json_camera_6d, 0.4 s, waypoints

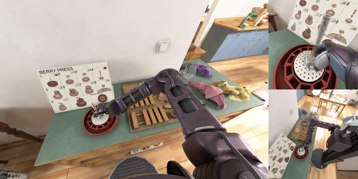R -216 155 557, -39 77 51, -48 -64 60, 22, tips 12 19 105, 19 54 106, 5 55 105, -9 36 47, -18 35 43. Base. Camera 1383, 0 -68 -74
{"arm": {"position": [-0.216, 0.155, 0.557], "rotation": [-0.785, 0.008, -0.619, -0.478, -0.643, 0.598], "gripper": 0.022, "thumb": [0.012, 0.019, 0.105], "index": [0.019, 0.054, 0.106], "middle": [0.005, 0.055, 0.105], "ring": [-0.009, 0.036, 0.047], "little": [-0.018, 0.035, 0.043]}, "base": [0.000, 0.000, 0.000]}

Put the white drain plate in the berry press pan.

{"arm": {"position": [-0.216, 0.169, 0.571], "rotation": [-0.780, 0.009, -0.625, -0.482, -0.645, 0.593], "gripper": 0.007, "thumb": [0.014, 0.038, 0.099], "index": [0.018, 0.044, 0.102], "middle": [0.005, 0.047, 0.102], "ring": [-0.009, 0.036, 0.047], "little": [-0.017, 0.034, 0.044]}, "base": [0.000, 0.000, 0.000]}
